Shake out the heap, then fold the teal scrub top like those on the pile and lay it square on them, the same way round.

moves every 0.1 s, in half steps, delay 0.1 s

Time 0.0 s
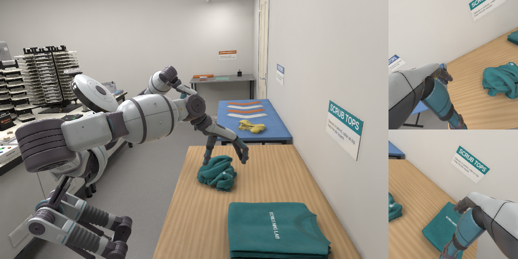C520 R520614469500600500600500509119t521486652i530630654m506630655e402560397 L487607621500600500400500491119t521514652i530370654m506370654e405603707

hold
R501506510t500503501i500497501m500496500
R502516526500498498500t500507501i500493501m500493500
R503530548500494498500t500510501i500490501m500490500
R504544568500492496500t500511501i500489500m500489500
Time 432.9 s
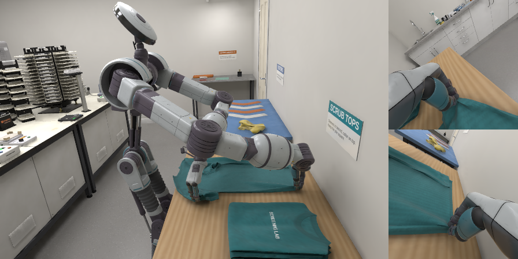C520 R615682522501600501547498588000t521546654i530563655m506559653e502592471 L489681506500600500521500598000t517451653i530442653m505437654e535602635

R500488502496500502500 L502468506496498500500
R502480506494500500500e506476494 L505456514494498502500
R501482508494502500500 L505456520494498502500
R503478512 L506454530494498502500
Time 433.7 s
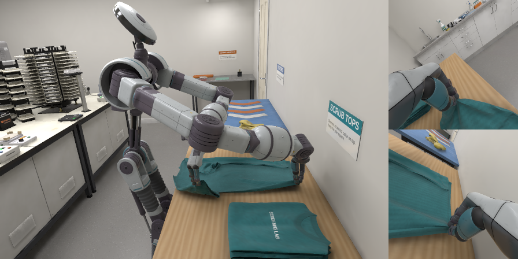C520 R616675525501600495548504587000t521546654i530563655m506559653e504586470 L491665516499600492519508598000t517451653i530442653m505437654e538597650

R504482536494500500500 L512462589492498501500
R504486538494500502500m501491495 L516466599492498501500
R505488542494502502500e521480519 L517470607492496503500
R507492545492502499500e523480522 L519480615492496503500
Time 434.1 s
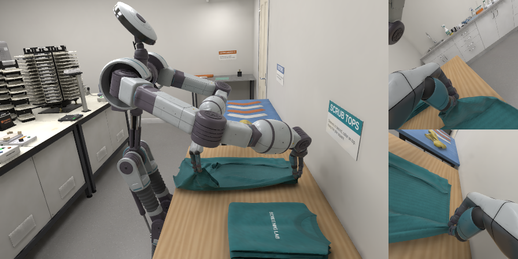C520 R616672532500599490549509587000t521546654i530563655m505558653e507583471 L493657534499599486516514598000t517451653i530442653m505437654e537593671

R507494547492502499500e523482524 L520486620492498501500
R505502550492500501500 L516498617492498501500
R505504550494500502500 L517506613492496503500
R505508548492502499500 L517514607492496503500
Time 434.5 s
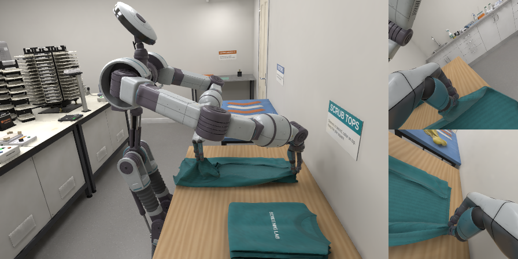C520 R618671542500599484550514586000t521546653i530563655m504558652e512579476 L497654558498598479514521597000t517451653i530442653m505437654e529587700

R505510546492502499500 L517522603492498503500
R507512545492502499500 L514528595492498501500e448450589
R506516538494500500500 L514534587494496502500
R504520534494500500500e520498533 L513540575494496504500
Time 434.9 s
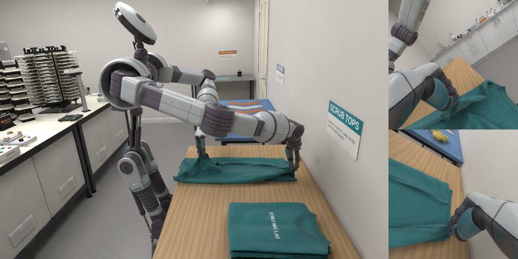C520 R619673551500598479551518584000t521546653i530563655m504558652e516579483 L500659578498596472511528595000t517451653i530442653m505437654e516579723

R504518528494500500500 L512538561494498504500
R505510516 L508526537
L503512514500500500500
hold
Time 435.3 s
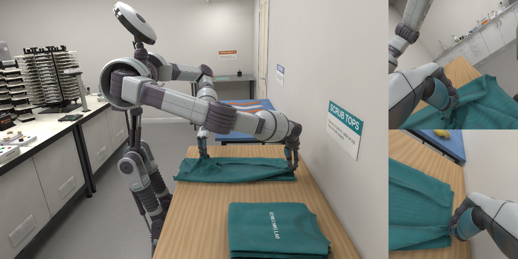C520 R619676555500597476551521584000t521546653i530563655m504558652e519579489 L501665589497595469510532594000t517451653i530442653m505437654e511571731

hold
hold
hold
hold
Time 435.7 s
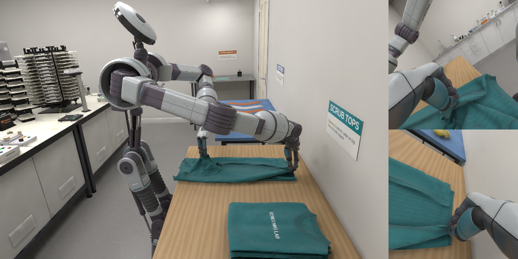C520 R619676555500597476551521584000t521546653i530563655m504558652e519579489 L502665588497595469510531595000t517451653i530442653m505437654e511571731

L498500500
R500500500
hold
hold
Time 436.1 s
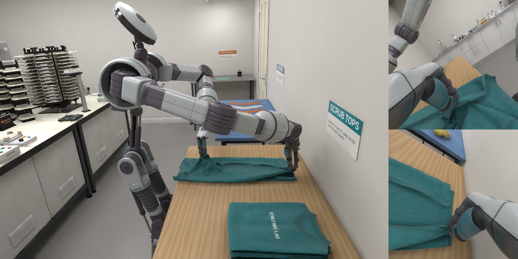C520 R619676555500597476551521584000t521546653i530563655m504558652e519579489 L501665588497595469510531595000t517451653i530442653m505437654e511571731

L500500500
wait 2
R500502500500502502500 L498502502
R500504502498502502500 L496508506498498502500
R502508506496500500500 L493514512
R503512508496500498500 L491520517496498502500
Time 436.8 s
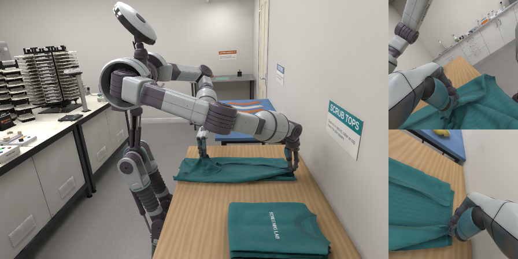C520 R619677555499597475551522583000t521546653i530563655m504558652e519579489 L501666589497595469509532594000t517451653i530442653m505437654e510571731

R505512510496500500500 L489522519496498500500
R505514508496502500500 L487524519496496500500
R505512508496500500500 L487526515
R504514504496500500500 L485528513
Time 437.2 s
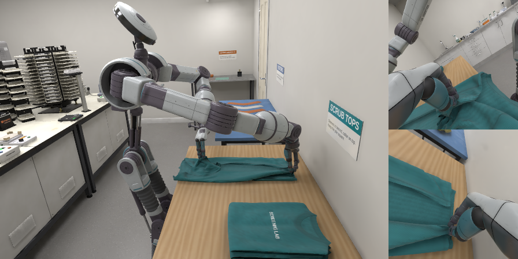C520 R620679557499596473552524582000t521546653i530563655m504558652e521580492 L498670593498594466507534594000t517451653i530442653m505437654e506574734

R504512506 L485528509
R504514504 L488526507
R504512504 L490524507
R502510504498500500500 L492518505
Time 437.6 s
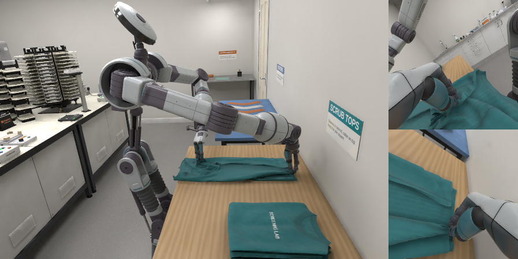C520 R621682558499596471552525582000t521546653i530563655m504558652e522581495 L496676594498594466507534594000t517451653i530442653m505437654e503578736

L494512504
hold
hold
hold
hold
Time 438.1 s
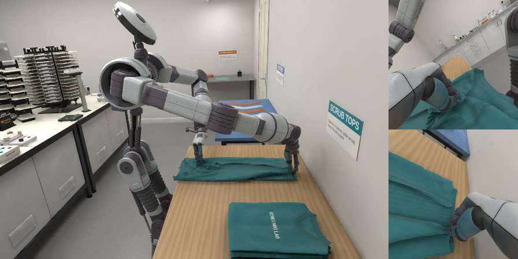C520 R621683558499596470552526582000t521546653i530563655m504558652e522582496 L495678595498594466507534594000t517451653i530442653m505437654e502580736

R500502500 L500504502
R500504500t505537484i498474488 L500508504t508466485i498520490
Rt503525489i499485493m502500498 Lt507478490i499509495m501502497
Rt501503497i500505499m500514501 Lt505501499i500489501m501488500
R502500500t500487500i500519500m500520502 Lt504518501i500476502m501486500
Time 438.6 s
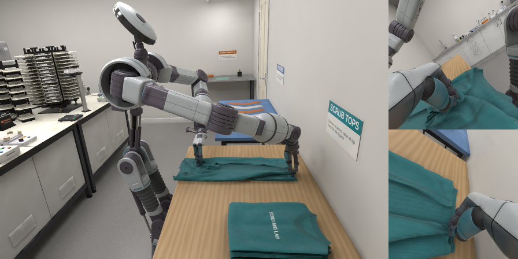C520 R621683558499596470552526582000t521546654i530563655m505558652e522582497 L494679596498594466507534594000t517451652i530442653m505437653e502580736

Rt500483500i499521500m501524502 Lt505521502i500476502m501480501
Rt500482501i499521499m501518501 Lt504520501i500478500m500485501
Rt500492500i500509499m501509500 Lt501508500i500491499m500491501
Rt500499501i500503500 Lt500501500m500498501
